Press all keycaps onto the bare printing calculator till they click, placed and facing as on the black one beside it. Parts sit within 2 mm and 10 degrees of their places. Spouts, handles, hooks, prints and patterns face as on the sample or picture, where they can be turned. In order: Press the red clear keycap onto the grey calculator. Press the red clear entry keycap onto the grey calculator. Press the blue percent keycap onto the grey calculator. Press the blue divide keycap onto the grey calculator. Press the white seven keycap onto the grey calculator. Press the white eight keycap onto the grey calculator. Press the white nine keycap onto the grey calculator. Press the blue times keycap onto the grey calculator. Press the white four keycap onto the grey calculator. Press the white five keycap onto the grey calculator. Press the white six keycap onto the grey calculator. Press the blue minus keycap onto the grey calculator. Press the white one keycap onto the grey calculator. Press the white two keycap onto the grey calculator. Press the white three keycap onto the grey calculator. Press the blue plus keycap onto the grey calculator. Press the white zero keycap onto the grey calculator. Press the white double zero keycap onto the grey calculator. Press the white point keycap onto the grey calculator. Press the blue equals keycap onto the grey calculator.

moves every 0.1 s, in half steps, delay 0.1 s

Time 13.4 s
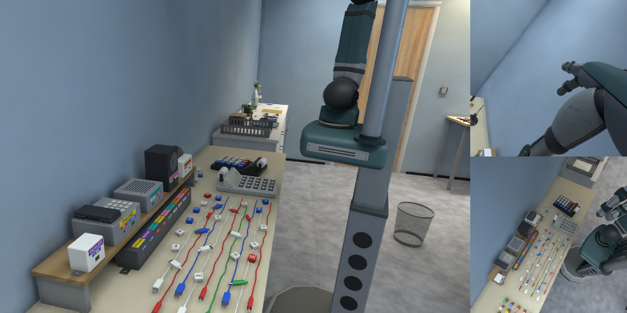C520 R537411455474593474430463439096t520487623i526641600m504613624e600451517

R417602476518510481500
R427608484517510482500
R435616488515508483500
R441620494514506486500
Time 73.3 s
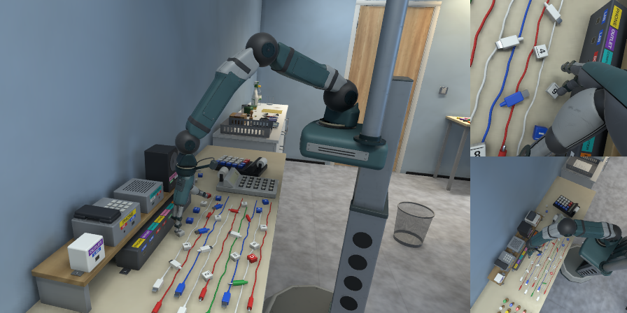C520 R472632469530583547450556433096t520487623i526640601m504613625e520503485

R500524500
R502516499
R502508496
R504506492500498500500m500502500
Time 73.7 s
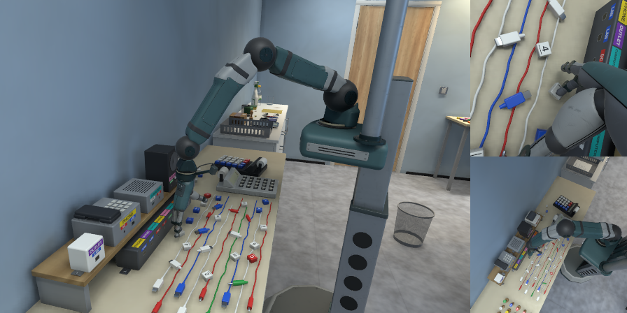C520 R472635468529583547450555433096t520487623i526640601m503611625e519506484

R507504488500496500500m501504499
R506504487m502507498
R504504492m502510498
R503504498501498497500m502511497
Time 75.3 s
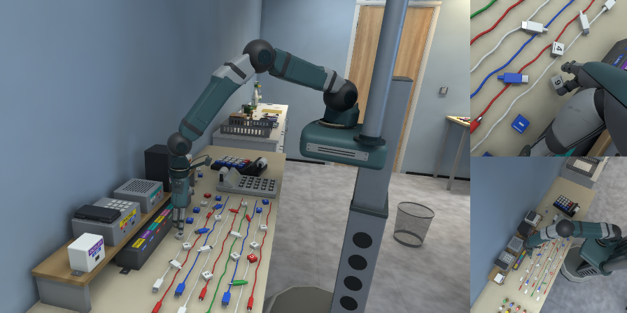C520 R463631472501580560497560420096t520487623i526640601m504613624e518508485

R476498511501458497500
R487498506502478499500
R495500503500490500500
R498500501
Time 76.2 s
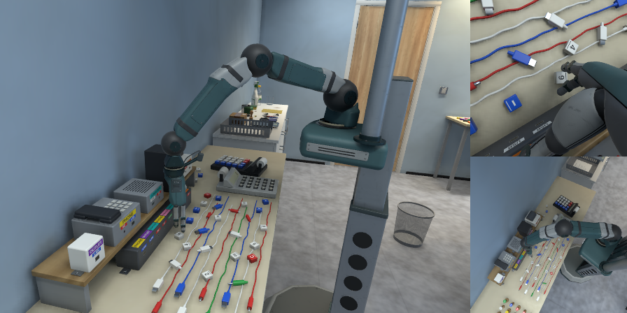C520 R458632473487580559517560422096t520487623i526640601m504613624e516512485

R498524497500498500500
R506516501500508500500
R513506501500522500500
R526500502500548500500
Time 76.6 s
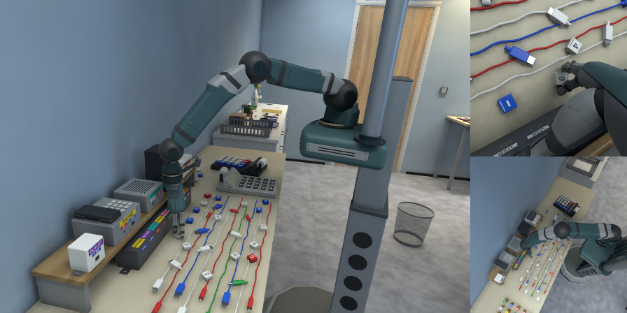C520 R458636472488580559516560422096t520487623i526640601m504613624e516515484

R537500502500572500500
R543500496500584500500
R544500490500588500500
R543500481500590500500
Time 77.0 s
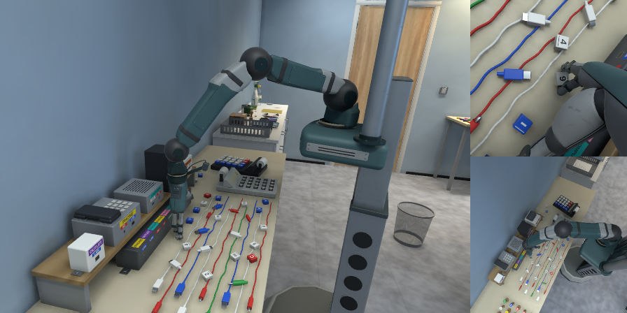C520 R467636472519580557474560424096t520487623i526640601m504613624e517511485

R538500475500590500500
R532500469500588500500i499499500
R527500465500588500500i500499500
R521498462500588500500
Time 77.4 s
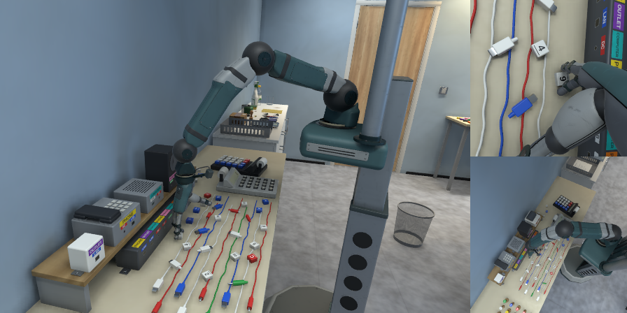C520 R476636465550580533433560456096t520487623i526639602m504613624e519508483

R516500458500586500500i499500500
R507500457500586500500i499500501
R500500457500586500500
R493500457500586500500i500500501
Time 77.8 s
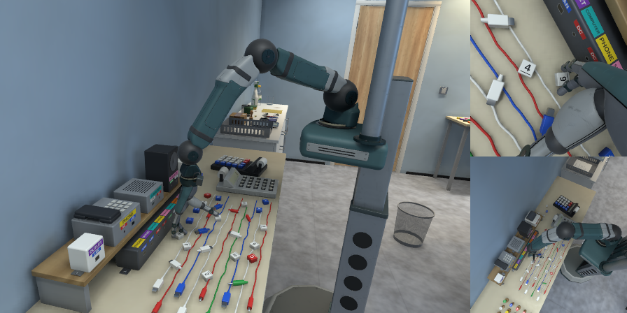C520 R479636455560580496420560505096t520487623i526640601m504613624e520507480

R487500458500586500500
R480500463500588500500
R474500464500588500500i500500499
R469500468500588500500i500501499
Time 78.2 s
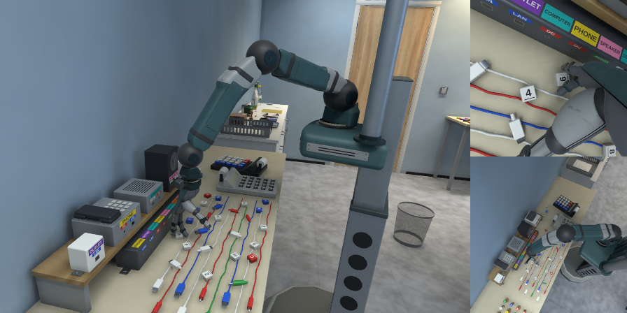C520 R475636445546580461439560552096t520487623i526640602m504613624e521508477

R462500472500590500500i500504496
R459500482500592500500i501505494m501501500
R456500488500590500500i501505494
R456500496500588500500i500501498
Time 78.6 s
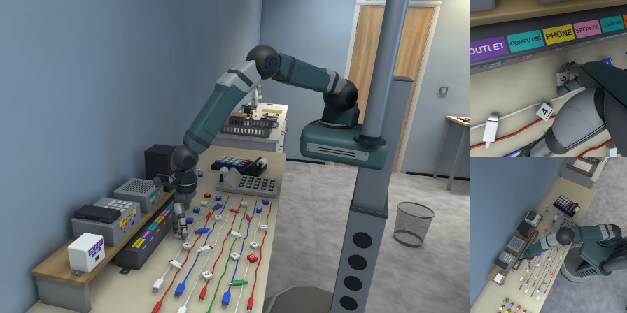C520 R466636439512580441485560578096t520487623i526642599m504614624e521512475

R460500501498582501500i500499500m500499500
R469500504498558501500i500498502
R483500504500534500500i500502497m499499500
R492500503500516500500i500505494m499501500
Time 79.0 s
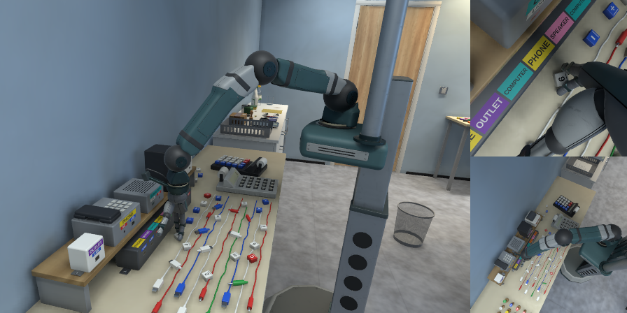C520 R457636439482580443524560576096t520487623i527640601m504612625e520516475

Ri499505494m499502499
Rm500501500
Ri500500499
Ri500499501
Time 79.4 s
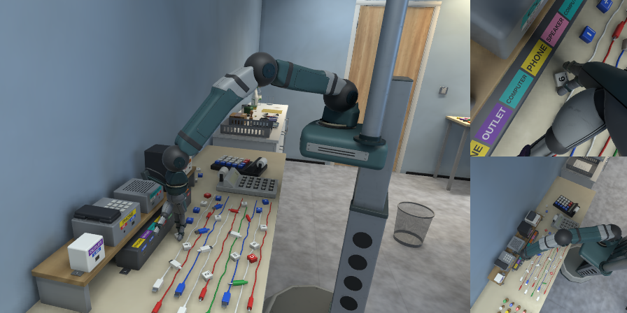C520 R456636439479580444528560575096t520487623i526643598m504614624e520516475

R497500502500506500500
R491500504500518500500i501501498
R491500504500520500500i501505494
R498500501500508500500i502505494m501501499
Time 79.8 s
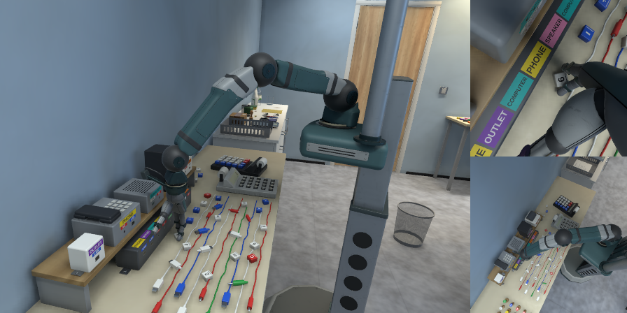C520 R455636439475580445533560573096t520487623i526640601m504613625e519517475

R506488501500492500500i501504494
R511466502500480500500i500498502
R518456517500472500500i499495505
R529462541500466500500i499495505
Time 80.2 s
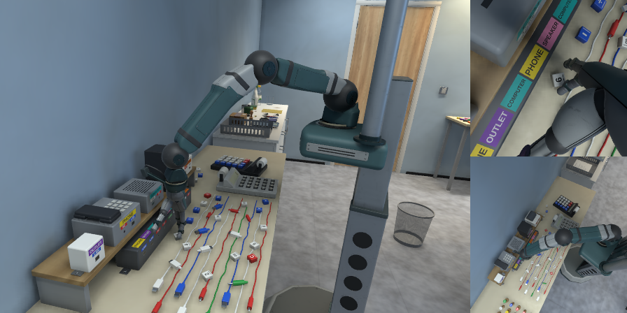C520 R456632440479580444528560575096t520487623i527643597m505614624e521510476

R537476567500458500500m499499500
R546490587500448500500
R551498598500444500500i500500501m500500501
R553500602500444500500m500500501
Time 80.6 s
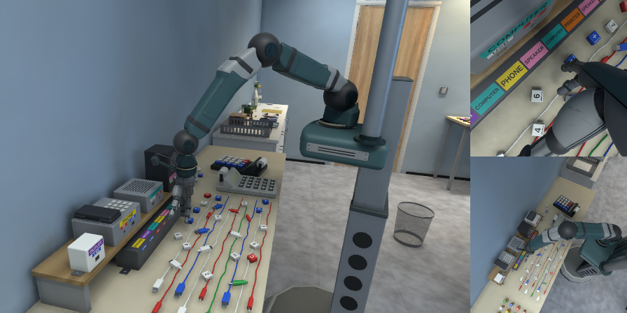C520 R466628455499580440501560580096t520487623i526639601m504613624e522498485

R553500604502446499500
R550502608502448499500
R548502612502450499500
R545500612502450499500
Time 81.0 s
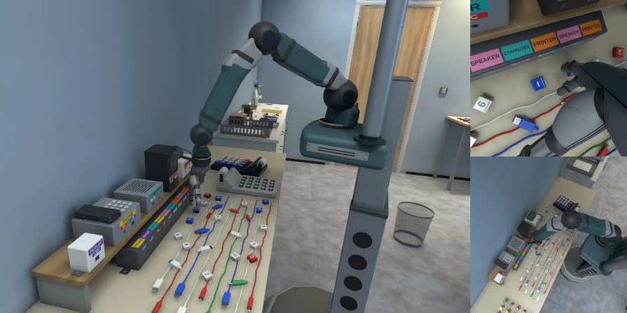C520 R477628478522580444470560574096t520487623i526639602m504613625e522492498

R540500600502456499500
R530500578500466500500
R520506552500478500500
R510516522
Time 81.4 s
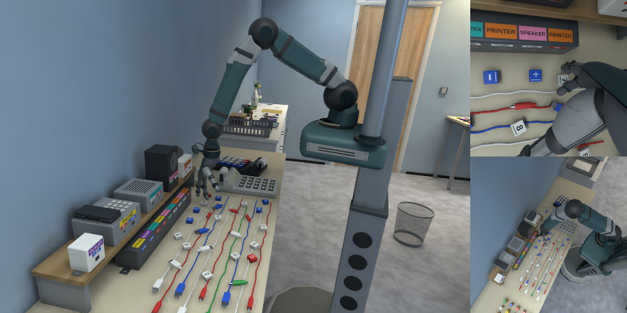C520 R486628498536580453450560563096t520487623i526639602m504613625e522489509

R504520507
hold
hold
hold
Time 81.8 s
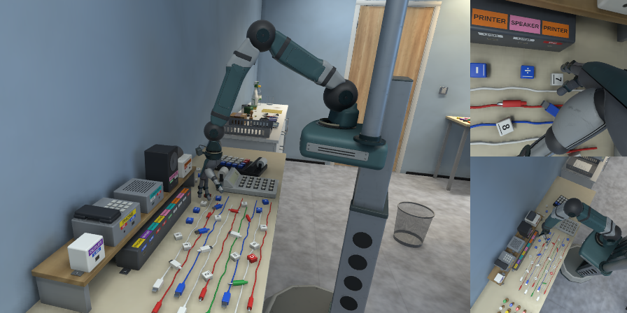C520 R487631500538580453449560562096t520487623i526639602m504613625e521491510

R499508498500498500500
R499518498
R500524500
R503524501500498500500
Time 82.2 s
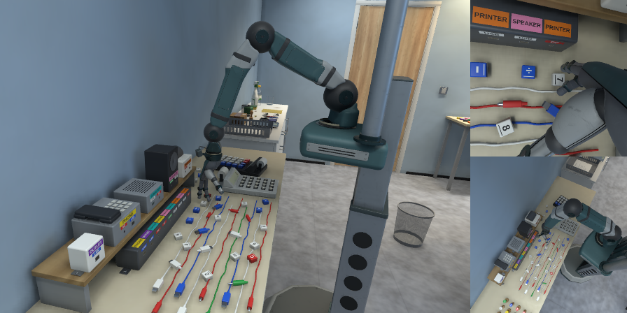C520 R487633499538580454449560561096t520487623i526639602m504613625e520494509

R504516502500490500500
R507506507500478500500
R515500519500456500500
R520500530500434500500
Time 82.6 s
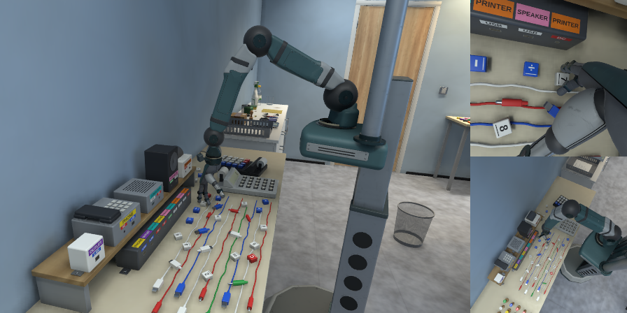C520 R488636501544580459442560555096t520487623i526639602m504613625e519495511

R519500536500420500500
R515500541500416500500
R509500542500414500500
R503500544500414500500
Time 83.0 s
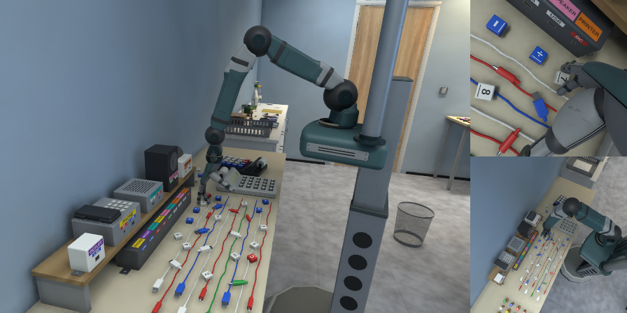C520 R492636510559580490421560513096t520487623i526639602m504613625e519495514

R494500545500412500500
R487500542500412500500
R479500540500410500500
R474500537499410498500
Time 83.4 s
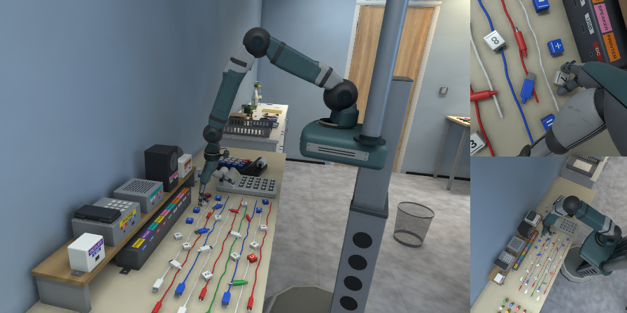C520 R490636520553580528429560463096t520487623i526639602m504613625e518497518

R471500532500412500500
R469500525500418500500
R475500517500442500500m500501499
R484500508500466500500
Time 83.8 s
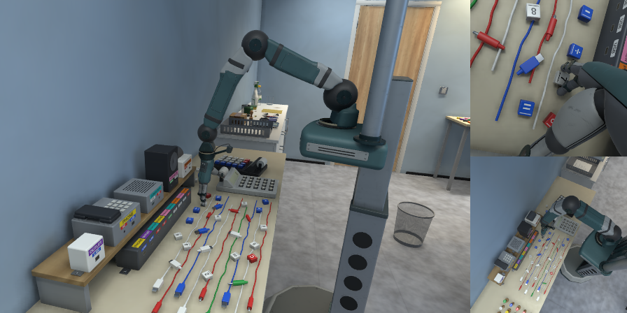C520 R483636528527580554464560429096t520487623i526639602m504613625e517499518

R492500503500484500500
hold
hold
Rm500500501
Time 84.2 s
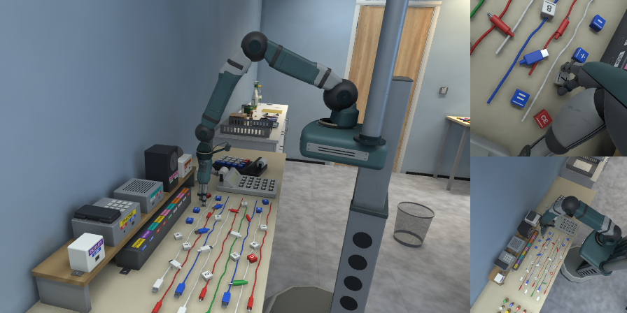C520 R481636528522580556471560425096t520487623i526639602m504613624e517499518

hold
R503498501500504500500m501500501
R506496498500514500500
R510490493500522500500
R508468487500522500500
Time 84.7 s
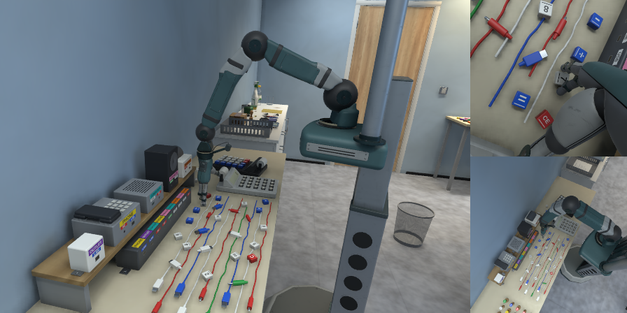C520 R483635528526580554465560428096t520487623i526639602m505613625e517498518

R502452474499520503500m499500499
R498466451501528504500
R496490428499538506500
R493502418497542507500
